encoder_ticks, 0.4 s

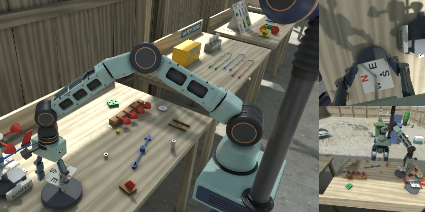R joints -12 61 28 73 -29 53 -51, 570 298 105, 0 3 -100, 99 10 0, 89. Torso joints 421. Base. Camera -87 819 919, 39 -76 -52, -86 -50 9
1911,2738,2371,2874,1714,2650,1471,89,421,0,0,2048

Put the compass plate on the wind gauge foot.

1897,2745,2351,2853,1736,2652,1549,78,421,0,0,2048
